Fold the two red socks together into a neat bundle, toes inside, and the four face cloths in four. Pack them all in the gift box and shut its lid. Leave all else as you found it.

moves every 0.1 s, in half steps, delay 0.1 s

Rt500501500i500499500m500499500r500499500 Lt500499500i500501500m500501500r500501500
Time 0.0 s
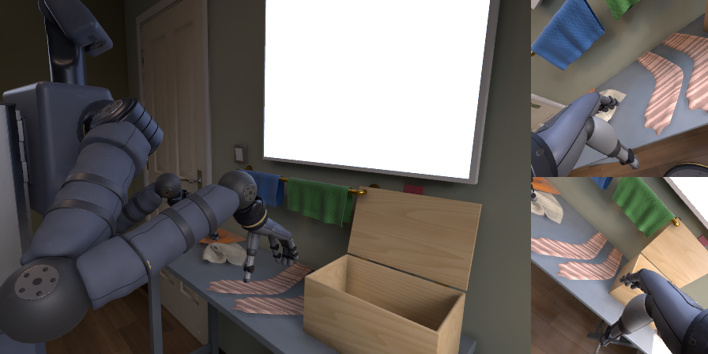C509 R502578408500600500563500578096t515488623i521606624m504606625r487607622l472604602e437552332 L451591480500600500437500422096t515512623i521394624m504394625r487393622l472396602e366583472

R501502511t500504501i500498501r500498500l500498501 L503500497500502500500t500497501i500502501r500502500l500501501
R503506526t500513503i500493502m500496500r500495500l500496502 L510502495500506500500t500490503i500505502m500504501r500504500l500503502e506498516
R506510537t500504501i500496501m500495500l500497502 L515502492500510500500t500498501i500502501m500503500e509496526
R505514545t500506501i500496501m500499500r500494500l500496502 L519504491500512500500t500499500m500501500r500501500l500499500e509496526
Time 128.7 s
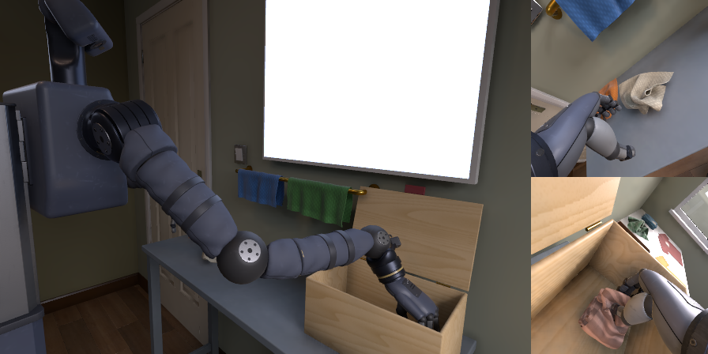C509 R583612399498600502576503435007t516540623i521561625m504562625r487557622l472558609e491560381 L424596531501600500427500432073t515497625i521409626m504409625r488408622l472407608e327546538

R498498501497500497500t500498500i500498499m499500500r500504500l500505500
R498498501497500497500t499491502i500503500m500501501r500506500l500507500
R498498501497500497500t499490501i500504500m500503500r500507500l500507500
R498498501497500497500t499489501i500506500m500504500r500506500l500506500e500498494
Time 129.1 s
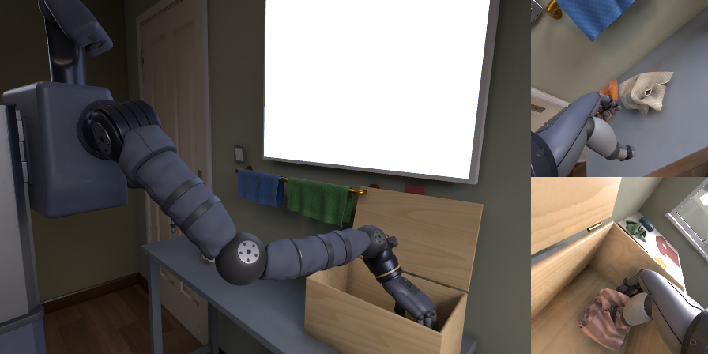C509 R583612400500600500576500435011t516536623i521561625m504563625r487561622l472563610e490560381 L424596531501600500427500432073t515497625i521409626m504409625r488408622l472407608e327546538

R499498502497500497500t500493500i500503500m500503500
R500496500497500497500i500504500m500504500r500504500l500504500
R498494501t500497500i500503500m500504500r500504500l500504500
R497494503499500498500i500503500
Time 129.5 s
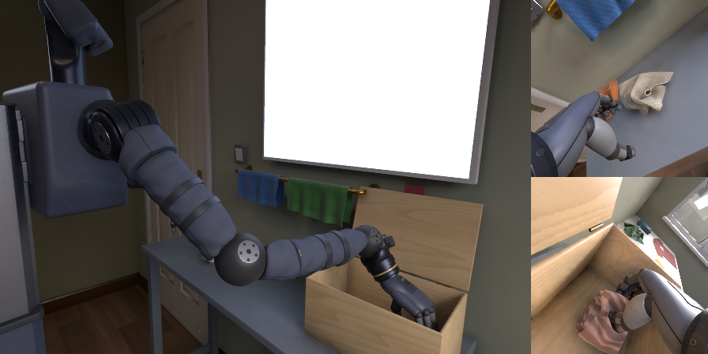C509 R583611400503600497576496435026t515526624i521567625m504567625r487567622l472569610e490560380 L424596531501600500427500432073t515497625i521409626m504409625r488408622l472407608e327546538

R497492503t500498500i500503500m500502500r500503500l500503500
R498490501
R498486499t500498500m500501500
R498482501t500499500m500501500
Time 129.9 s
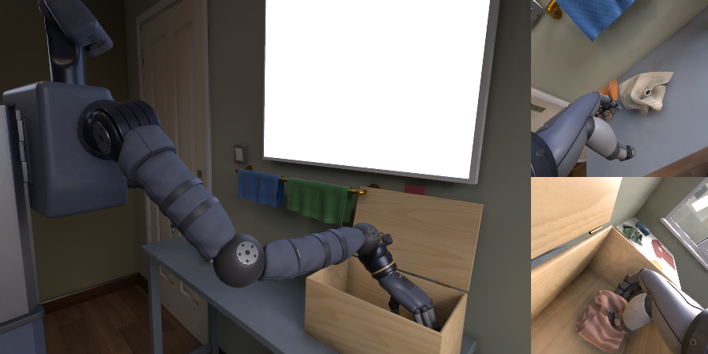C509 R582610400504600497576495435032t515524624i521571625m504570625r487571622l472573610e490560379 L424596531501600500427500432073t515497625i521409626m504409625r488408622l472407608e327546538

R498478501500502500500t500498500i500501500m500502500r500501500l500501500
R498476501
R499478504500502500500t500498500i500502500m500502500r500502500l500503500
R496482507
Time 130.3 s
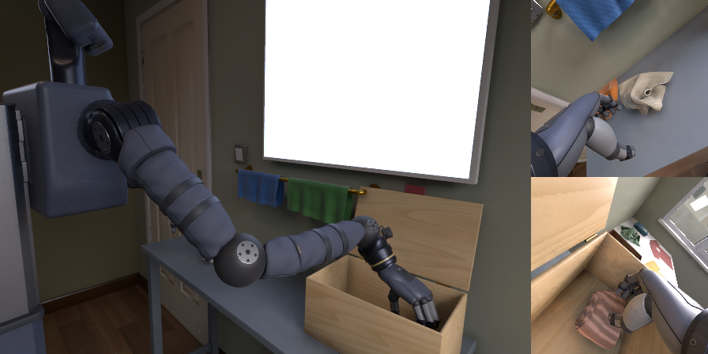C509 R582605401504600497576495435035t515522624i521572625m504572625r487572622l472574610e490560378 L424596531501600500427500432073t515497625i521409626m504409625r488408622l472407608e327546538

R493482508499502502500t500497500i500503500m500503500r500503500l501503500
R488484511501502502500
R488488513501502502500
R491494508
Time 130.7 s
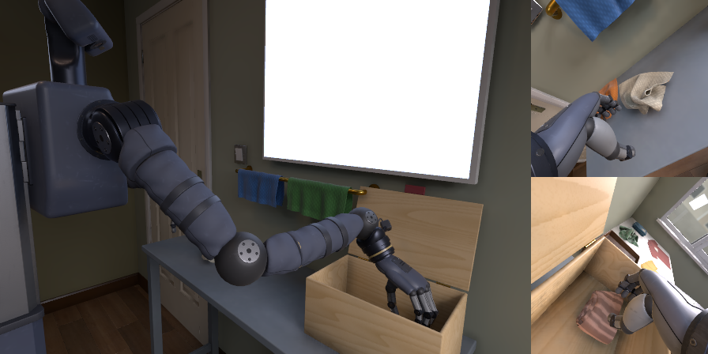C509 R580601403503600497575496434040t514519624i521575625m504575625r487575622l473577610e490559379 L424596531501600500427500432073t515497625i521409626m504409625r488408622l472407608e327546538

hold
hold
R500472500502500501500 L502490501502500499500t500501500i500499500r500501500l500501500
R498442501502498501500 L501480502503500497500t500496500i500502500m500501500r500502500
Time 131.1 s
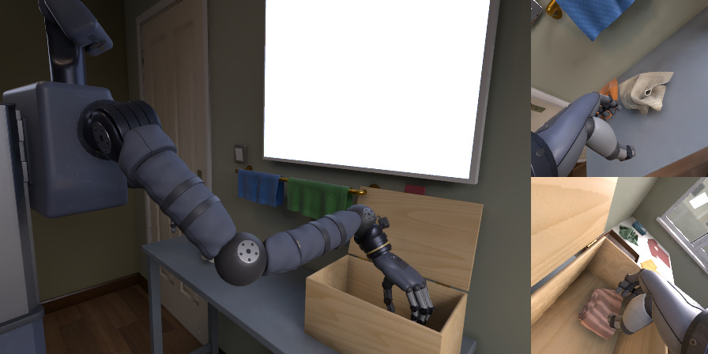C509 R579600404502600497574496433041t514519624i521575625m504575625r487576622l473577610e490560379 L424596531501600500427500432073t515497625i521409626m504409625r488408622l472407608e327546538

R495434503500494500500 L503476503504500495500t500498500i500502500l500501500
R493440504500492500500 L503478503504500495500t500495500m500502500r500502500
R492444506500492500500e508484481 L505478504502500494500t500500499i500501500l500501501
R491450508500490500500 L508476502502500494500t500495500i500503500m500502500r500502500
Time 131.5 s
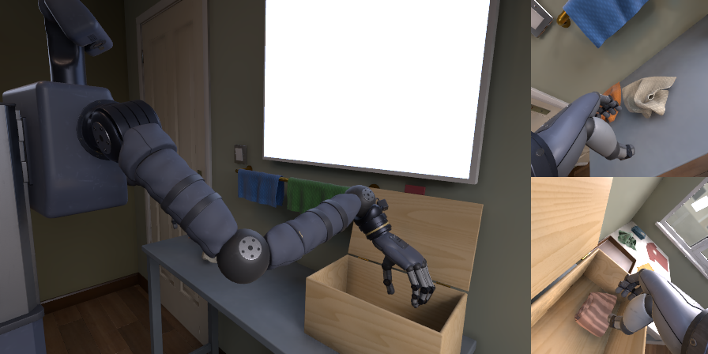C509 R578587404502600498577497436041t514519624i521575625m504575625r487576622l473577610e492557377 L424591531504600503427505432069t515495625i521411626m504410625r488410622l472409608e327545538

R486458511501488498500 L508474502504500495500t500501500i500502500
R481462513501484498500m500499500 L507474504504500495500t500494500i500502500m500502500r500502500l500502501
R474464517499482498500 L507474504504500495500t500501500
R468466522499478496500t501502500i500499500r500499500 L507474504504500495500i500499500m500501500r500502500l500502500
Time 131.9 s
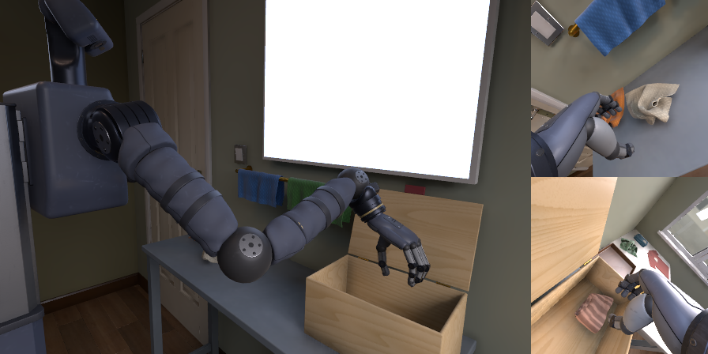C509 R575578407504600498582496444041t514519624i521575625m504575625r487576622l473577610e493555373 L426585532508600505427509432064t515492624i521413626m504412625r488412622l472410609e327544539

R463470527500474494500t501501500 L509474505t500502500i500501500m500501500
R460472530498474493500l500499500 L511474505502500494500i500499500m499500500r500502500l500501500
R457474533498472493500m500499500 L512474503504500493500t500494500i500503500m500501500
R454472535500470492500r500499500 L509474505504500495500t500498500m500503500r499502500
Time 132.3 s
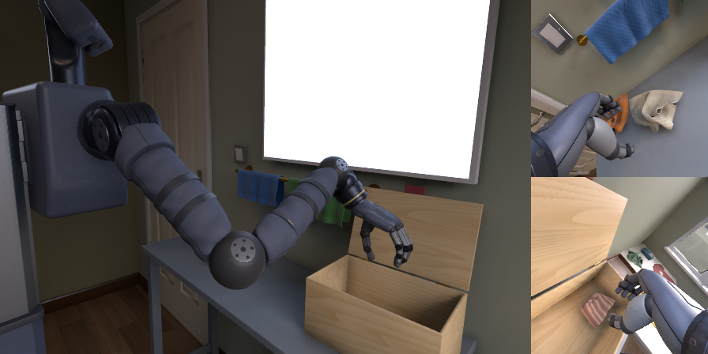C509 R568571412509600498591491460040t515520624i521574625m504574625r487575622l473577610e490555368 L428580533512599507427513432064t515492624i521413626m504413625r488414622l473415610e328543540

R454472536500472492500t500505500i500497500m500499500 L511472505504502495500t500494500i500503500m500502500l499497499
R455472539500472492500t499500500i499500500l500499500e492496483 L511472505504502495500t500501500i500502500m500503500r500502500e506488508
R457472541500474492500t500504500i500497500m500498500 L511472505502500494500t500495500i500502500m500501500l499498498e506488508
R458470542502474494500t500499500i499500500m500499500r500499500 L511472505502500494500t500501500i500502500m500502500r500502500l499497498e505492506
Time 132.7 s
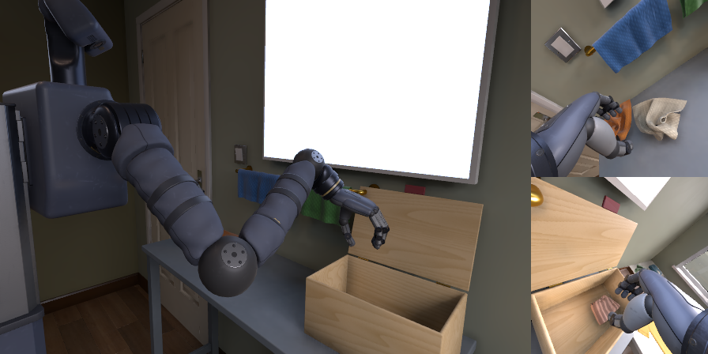C509 R557563422517599501597483483036t515522624i521573625m504573625r487574622l473576610e486556363 L431573535517598510428519433057t515488624i521417626m504416625r487416622l473416611e330541542

R458468544502476494500i500499500 L513470506504500493500t500496500l500500499e509494505
R455468547502476492500l500499500 L515468506504500493500t500501500i501500500m500501500r500502500l500501500
R452468550503474490500 L515468505504500493500t500495500i500502500m500501500l500502500
R451466552505474491500 L515466505504500493500t499500500i500503500m500503500r500502500l500502500
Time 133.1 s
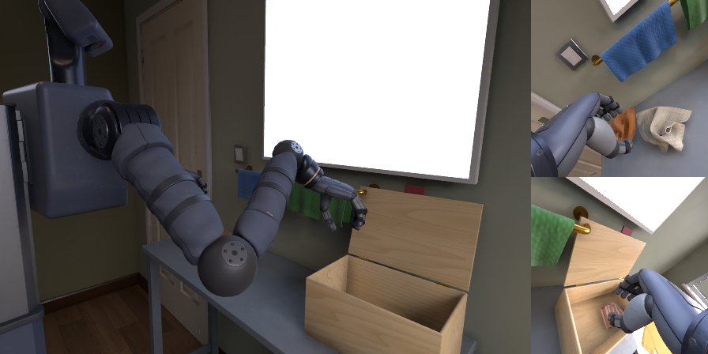C509 R548557431522598505598478499036t515521624i521572625m504572625r487573622l473575610e487555363 L434567536521597512429523434053t515486625i521418626m504418625r487418622l473415609e331540543

R451466554504476493500 L517466505504500493500t500495500m500502500l500502500
R448468556504476493500r500499500 L517466505502502492500t500501500i500502500m500503500r500502500l500502500
R448468558506476493500t500501500m500499500 L519464506502502492500t500495500i500502500m500501500r500502500
R448468558506476493500e516496523 L521464506504500493500t500501500i500502500m500503500r500503500l500502500
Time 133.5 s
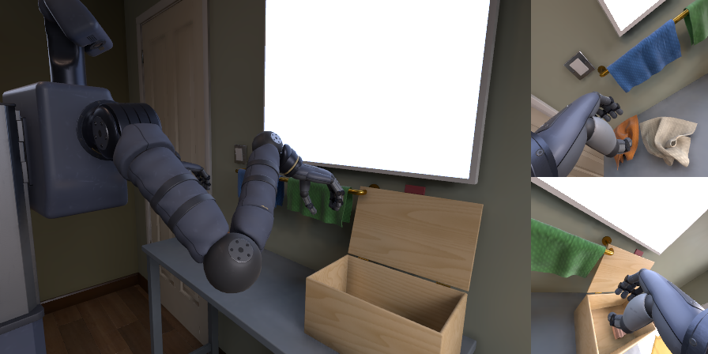C509 R537550443527596512594472517036t515521624i521572625m504572625r487573622l473575610e489555366 L438559537526595514430529435048t515483625i521421626m504420625r487420622l473418609e334539544

R450470556506478493500e517494526 L522464504504500493500t500496500i500503500m500501500
R453470555506478493500 L524464505505502491500t500501500m500503500r500502500l500502500
R453472553506480493500 L523466507504502493500t500496499i500502499m500501499l500502500
R453474553506480493500 L523466507502500492500t500500499i500501500m500501500r500502500l500502500
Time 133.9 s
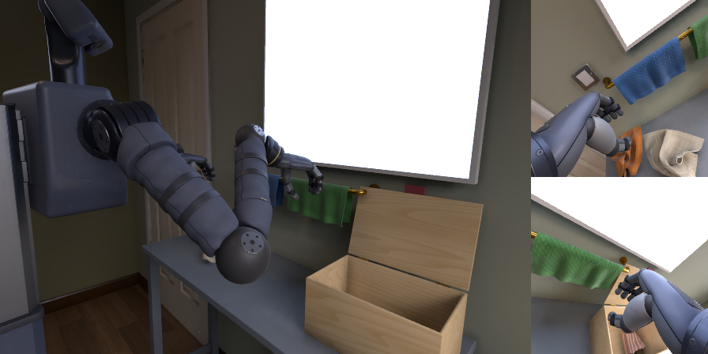C509 R526543456529593521588466532035t515522624i521572625m504571625r487572622l473575610e492555373 L443551538532593517431535437043t515481625i521424626m504422625r487423622l472420609e338537545

R459474555506482495500 L524466509502500492500t500501500i500501500m500502500
R465474556504482495500 L524468509504500493500t500501500i500501500m500503500r500502500l500502500
R469474562504482495500 L524470509504500495500t500495500i500502500m500501500
R476474568506482495500 L526472510504502495500t500498500m500502500r500502500l500502500e521486506
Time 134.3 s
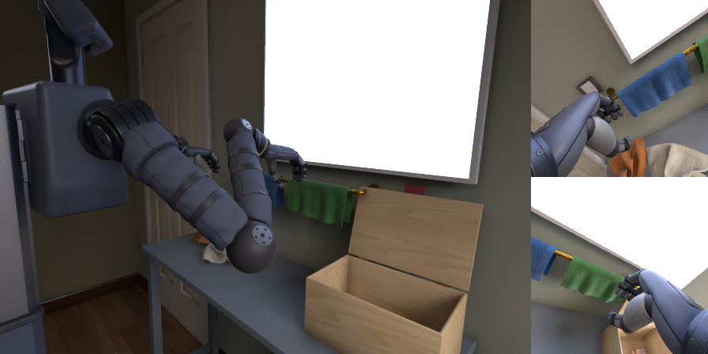C509 R517537468530591528581460543035t515522624i521572625m504571625r487572622l473575610e496555384 L449544540537591519433540438041t515481624i521425625m504425625r487424622l472422609e343536546

R480474573507482496500 L530472511502502494500t500495500i500503500r500501500
R482474574505482497500 L531472515501500496500t500501500i500501500m500502500r500501500l500501500
R487476573505484497500 L534472518503500497500r500501500
R489478574506486495500 L538472520504500495500t500501500l500501500
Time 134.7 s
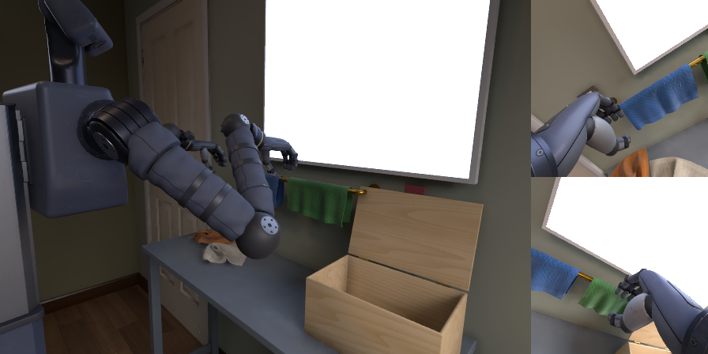C509 R512531485528589535574456552035t515522624i521572625m504571625r487572622l473575610e498555399 L455537543540589520434543439035t515477624i521428625m504427625r488426622l472424609e349533547

R492480571505486497500 L540472520502500494500m500501500r500501500
R493482567505488497500 L539472522502500494500t500501500m500500501r500501500l500501500
R495486561505490497500 L537476521t500496500i500503500m500501500
R494490555 L534480520503500497500t500501500i501500500
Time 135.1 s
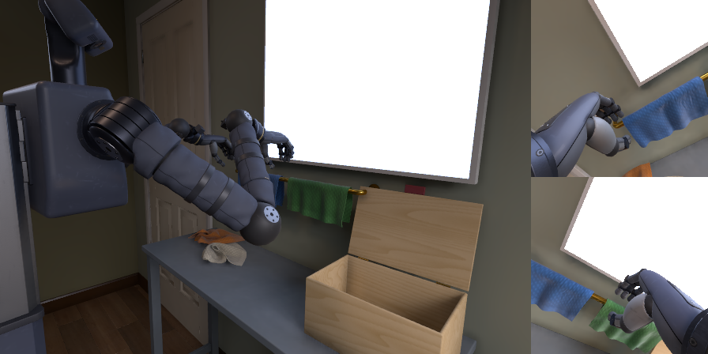C509 R510527501527587541567453557034t515522624i521572625m504571625r487572622l473575610e498553412 L464531548543588522435547440036t515478624i521427625m504428625r488427622l472425609e356531547

R495494544502496499500 L528486517t500500501i500501500
R493500538 L523492515t500501500e514488502
R493506531 L517500511
R494512527 L514506508
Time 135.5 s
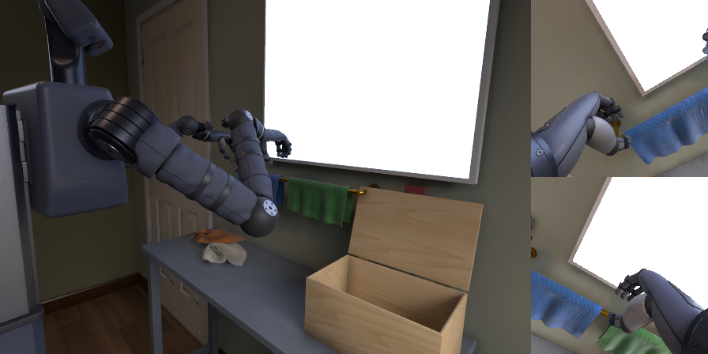C509 R509525511526587543564451559034t515522624i521572625m504571625r487572622l473575610e497552420 L471528552544587523436548440035t515478625i521429625m504428625r488428622l472425609e361529547

R495520526 L512514508
R497528524 L510522507
R499532518e493510496 L508528507
R498532514e494510492 L505528504
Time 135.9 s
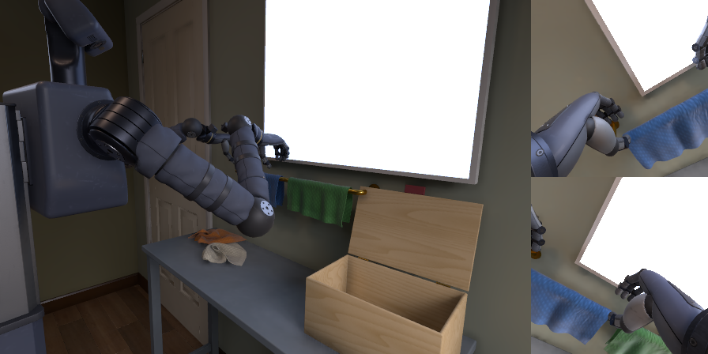C509 R508530517526586543564451559034t515522624i521572625m504571625r487572622l473575610e495553423 L474531554544587523436548440034t515478624i521429625m504428625r488428622l472425609e363530546

R498522508 L502518501
hold
hold
hold
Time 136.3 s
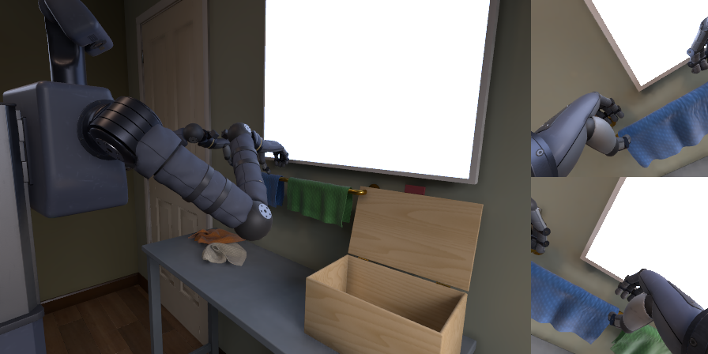C509 R508534519526586543564451559034t515522624i521572625m504571625r487572622l473575610e494555422 L475535555544587523436548440034t515478624i521429625m504428625r488428622l472425609e362532546

R502502501 L499502502
R504506501 L501506502
R503508503 L503508503
R503510503 L505510504500502500500
R503512503 L503510503
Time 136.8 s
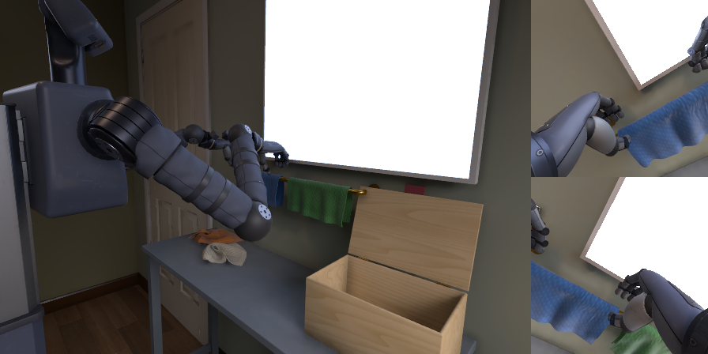C509 R508535520526586543564451559034t515522624i521572625m504571625r487572622l473575610e494555421 L475536555544587523436548440034t515478624i521429625m504428625r488428622l472425609e362532546

R503510503 L503510503
R501510504 L503508503
R501510504 L503508503
R503510503 L503508505
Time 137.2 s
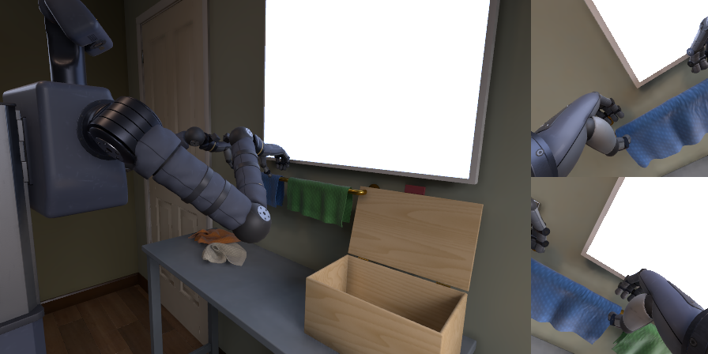C509 R509538521526586543564451559034t515522624i521572625m504571625r487572622l473575610e493556421 L476538556544587522436548441034t515478624i521429625m504428625r488428622l472425609e362533545

R503508503 L503510503
R503508503 L503510503
R503510503 L503510503
R503510503 L503508503
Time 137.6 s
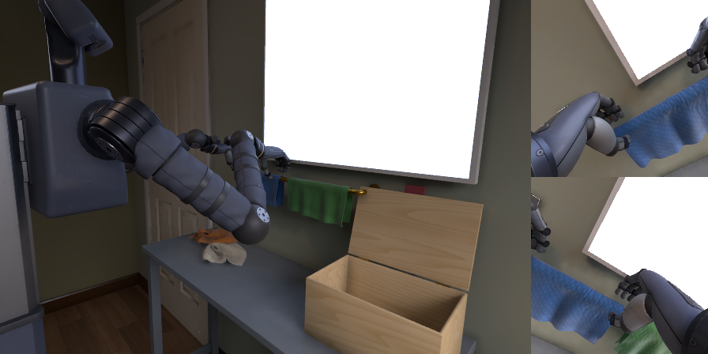C509 R510540522526586543564451559034t515522624i521572625m504571625r487572622l473575610e493557420 L477540557544587522436548441034t515478624i521429625m504428625r488428622l472425609e363534545

R503510503 L503508503
R503510503 L503510503
R503510505 L503510503
R503510505 L503508503
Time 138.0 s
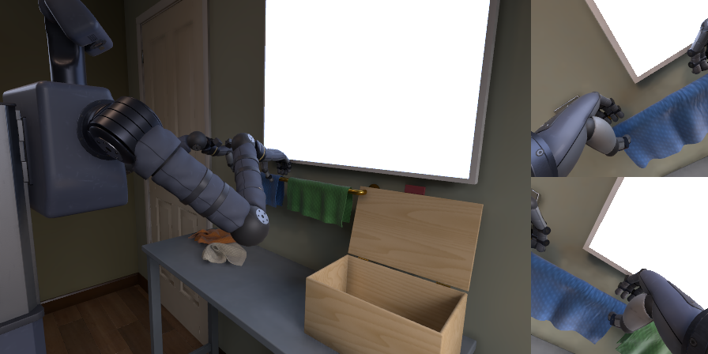C509 R510542522526586543564451559034t515522624i521572625m504571625r487572622l473575610e492557420 L477542558544587522436548441034t515478624i521429625m504428625r488428622l472425609e363535544

R501510502 L503508503501500498500
R502506501 L503506503
hold
hold
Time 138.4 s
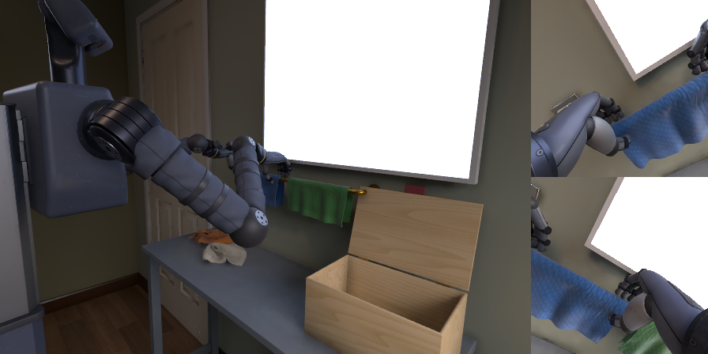C509 R511544523526586543564451559034t515522624i521572625m504571625r487572622l473575610e491558420 L478544558545586522436549441034t515478624i521429625m504428625r488428622l472425609e363536544

hold
Rt500501500i500499500r500496500l500496500 Lr500504500l500504500
Rt500504500i500497500m500499500 Lt500495500i500503500m500501500
Rt500501500i500498500m500498500r500498500l500500499 Lt500499500i500501500
Rt500501500m500499500r500499500l500499500 Lt500496500i500502500m500501500
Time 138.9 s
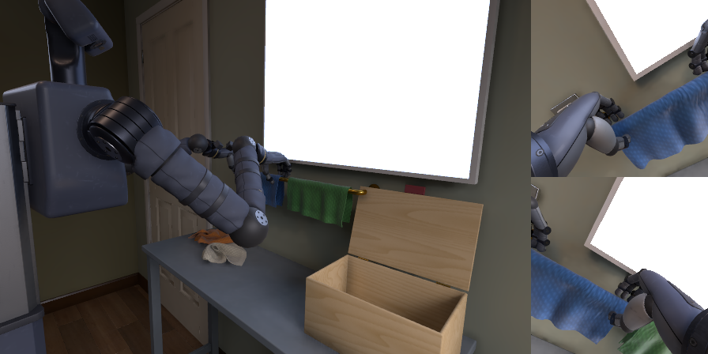C509 R511544523526586543564451559031t515524624i521570625m504571625r487569622l473571610e492558420 L478544558545586523436549441031t515476624i521430625m504429625r488431622l472429609e363536544

Rt500505499i500497499m500498499r500496500l500495500 Lt500500501i500502500m500501500
Rt499500500i500499500m500499500r500498500l500496500 Lt500498500r500504500l500504500
Rt500504500i500498500m500499500r500496500l500496500 Lt500499500i500501500m500501500r500500499l500501500
Rt501507499i500496500m500498500l500498500 Lt500499500m500502500r500499500
Rt501509498i500495499m500497499l500497500 Lt500497500i500503500m500505500r500501500l500501500
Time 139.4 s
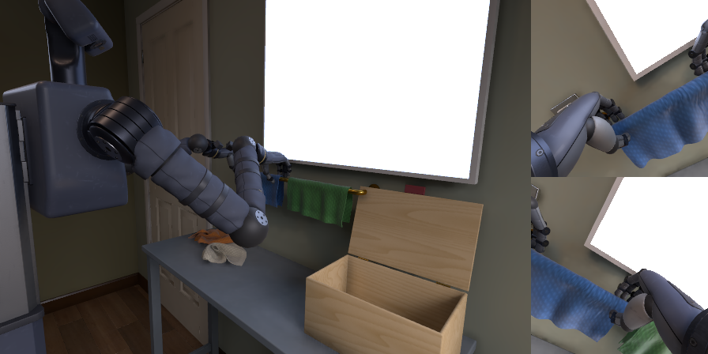C509 R511544523526586543564451559027t515526624i521568625m504569625r487566622l473568609e492558420 L478544558545586523436549441028t515474624i521432625m504430625r488434622l472431609e363536544

Rt501507498i500495499m500496499r500498500l500497500 Lt500499500i500501500m500502500r500503500l500503500
Rt500505499i500496499r500497500l500497500 Lt500495499i500503500r500505500l500505500
Rm500498500 Lt500490498i500505499m500501500r500505500l501505500
Rt500505499 Lt501490497m500502499
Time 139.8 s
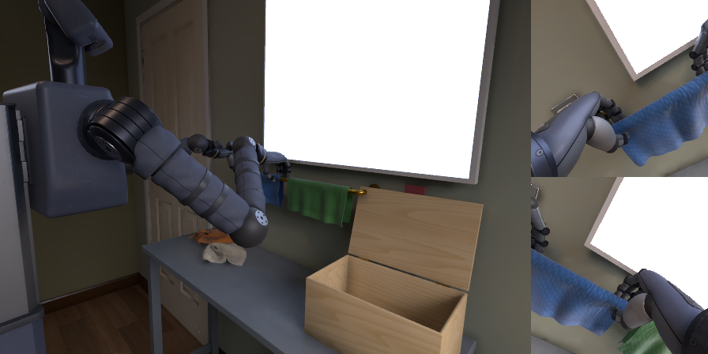C509 R511544523526586543564451559018t516532623i521564625m504565624r487563622l472564609e491558420 L478544558545586523436549441023t515472624i521434625m504433625r488435621l472434609e363536544

Rt500506499m500498500l500499500 Lt501492498i500504499
Rr500497499 Lt501492498i500504499m500502500r500502500l500501500
Ri500496500l500499500 L500500500m500501500
Rt500507498i500495499l500499500 Li500505499m500501500
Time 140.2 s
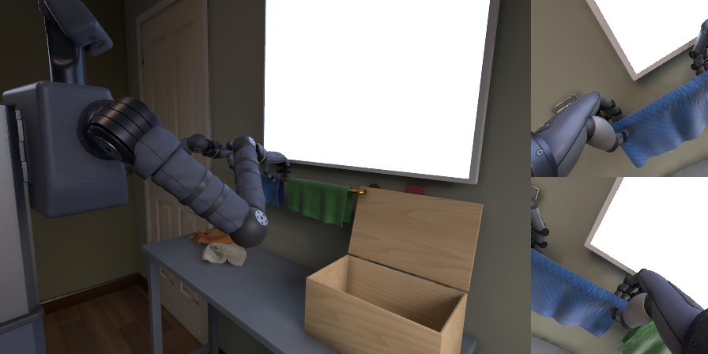C509 R511544523526586543564451559018t516532623i521564625m504565625r487563622l472563609e492558420 L478544558545586523436549441017t515468624i521436625m504435624r488438622l473437609e363536544

Rm500497499r501497499l500499500 Lr500502499l500501500
Rl500499500 Lt500492498m500501500
hold
hold
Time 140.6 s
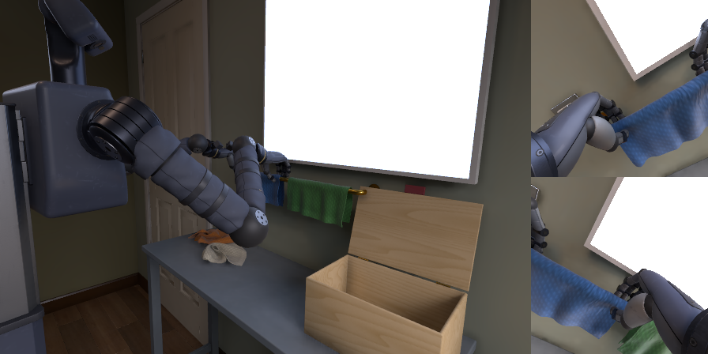C509 R511544523526586543564451559017t516532623i521564625m504565625r487562622l472561609e492558420 L478544558545586523436549441017t515468624i521436625m504435625r487438622l473438609e363536544

Lm500502500
Li500506499
Lt501491498
Lm500502499l500501500
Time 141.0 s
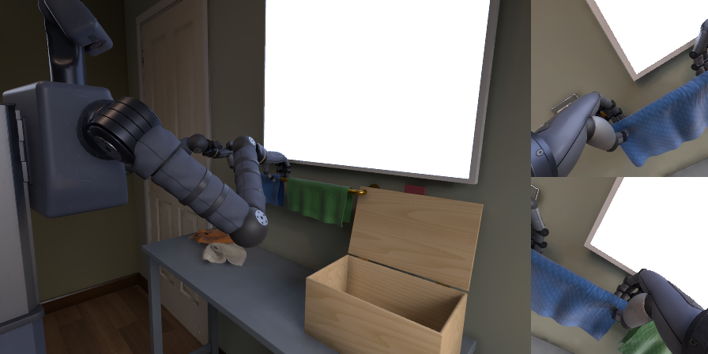C509 R511544523526586543564451559017t516532623i521564625m504565625r488562622l472561609e492558420 L478544558545586523436549441017t515468624i521436625m504436625r487438622l473438609e363536544

hold
Li499506498l500501500
Lt501490497l500501500
hold
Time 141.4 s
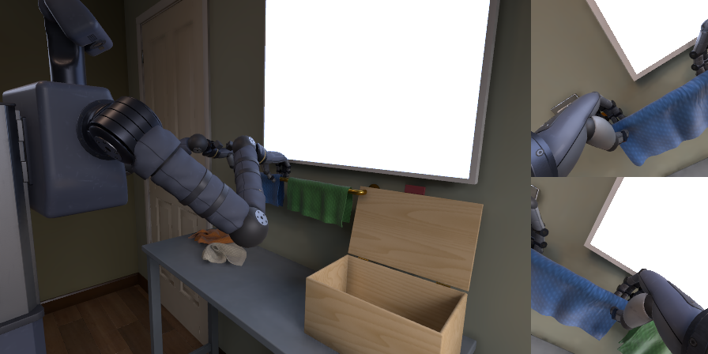C509 R511544523526586543564451559017t515532623i521564625m504565625r488562622l472561609e492558420 L478544558545586523436549441016t515468624i521437626m504436625r487439622l472439609e363536544

hold
R498498501498500501500t501509498i500494499 L500498500t501489497i500507498m500503499
Rt501511497i500493498m500496499r500497499 L498496499499500502500t501487496i500509498
R496496499 L498494499t501486496
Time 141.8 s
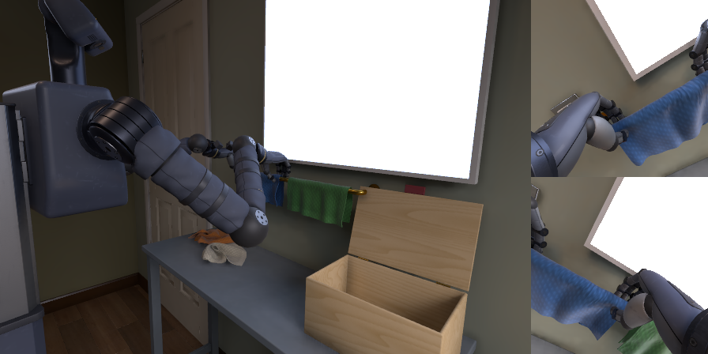C509 R511544523526587543564452559017t515532623i521564625m504565625r488562622l472561609e492558420 L478544558545586523436549441016t515467624i521436626m504436625r487438622l472440609e363536544

R494494498 L497492497
R494492498t501511497l500499500 L497492497m500504499
R495492496 L497490497
R497494497i499493498m500496499 L497492497l500501500
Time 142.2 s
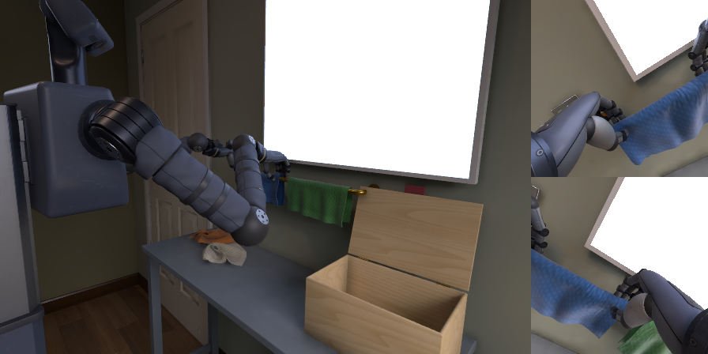C509 R510543523525587542564452560015t515533623i521563625m504564625r487561622l472561609e492558421 L478543558544587522435548441015t515467624i521437626m504436625r487439621l472440609e363536544

R501498498t501506498i499495499 L498496499t501487496i499509497
R502500501t501504499l500499500 L501502502m500502499
Rt500504499i500496500m500498500 L501502502m500502500l500501500
R500500500t500505499i500496499m500498500r500499500 L500500500
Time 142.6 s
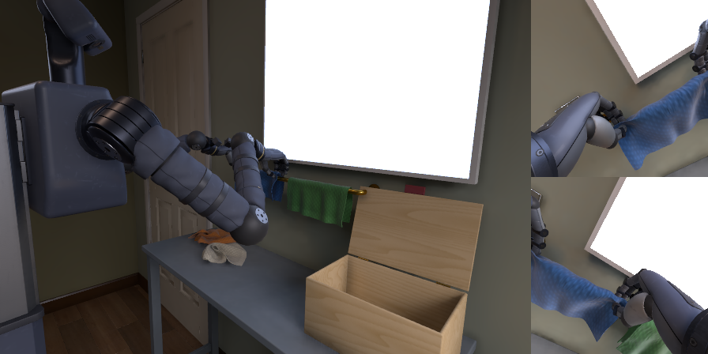C509 R510542522526587542564452560005t516540622i520559624m504561624r488559621l472560609e492557421 L477542557545587522436549441003t515459622i521443624m504439624r487440621l472441609e363535544

Rt500506498i500495499m500497500l500499500 L500500500
R500500500l500498500 L500500500
R501498498t501506498m500497499r500499500 L500498500t501493498i500505499m500502499
Ri500495498m500497499
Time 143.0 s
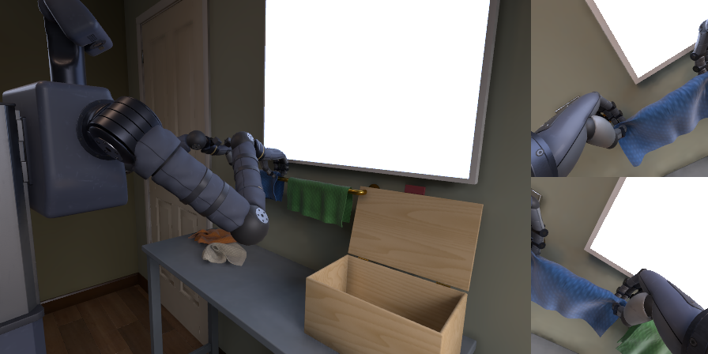C509 R509541522526587542564452559004t516540622i521558625m504560625r488558621l472559609e492557421 L477541557544587522436548441002t515459622i520442624m504440625r487440621l472442609e363535544

R500498500t501506498 L501498498l500501500
R498498499r500499500 L499498498i500506498m500502500
R498498499i500495499 L498496499
R498496499 Lt501492497m500503499l500501500
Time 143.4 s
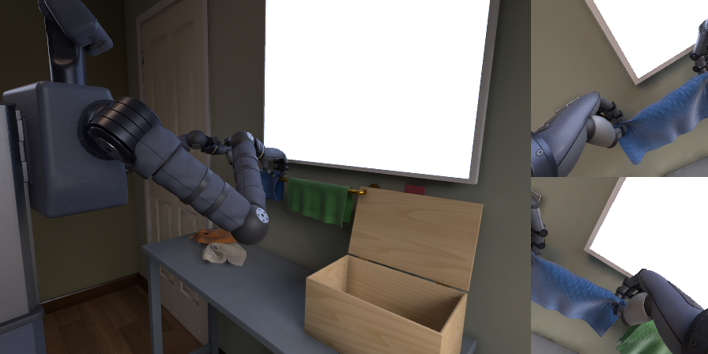C509 R509541522526587542564452560003t516540622i521558624m504559624r488557621l472557609e492557421 L477541557544587522435548441002t515458622i521442625m504440624r487440621l472442609e363535545

Rr500499500 L498498499
R499496498t501507498i500494498m500497500l500499500 L499498498
L499496498
R499496498r500499500
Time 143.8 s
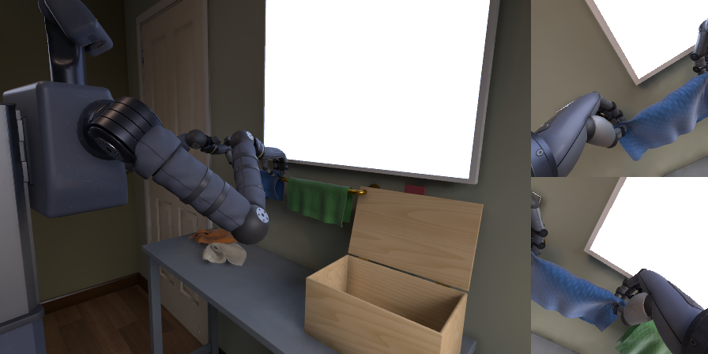C509 R509540522526587542564452560002t516541622i521558625m504558624r488556621l472557609e492557421 L477540557544587522435548441002t516458622i521443625m504441624r487440621l472443609e363535545

R498496499t501508498l501499500 L498496499
R498494499i499493498 L496494499
R497492497m500497499r500499500 L497492497
R495490494t501508497m500496499l500499500 L497490495
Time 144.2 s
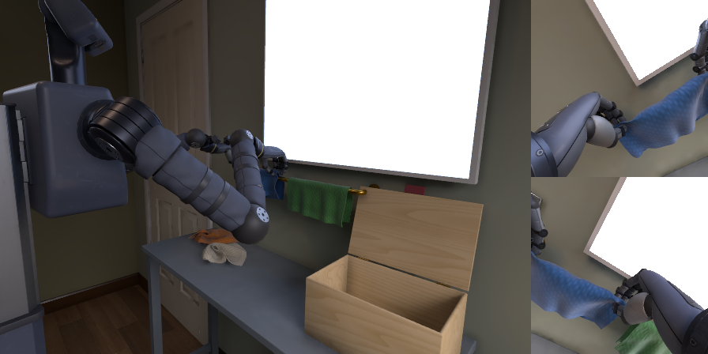C509 R509539522526587542564452560002t516541623i521558625m504558625r488555621l473556609e492556422 L476539557544587522436548441002t516458622i521443625m504441624r487440621l472443609e362534545

R495490494i499492498 L495488494
Rt501509497r500499500l500499500
R498496499l500499500
Ri500492497m501496499l500499500
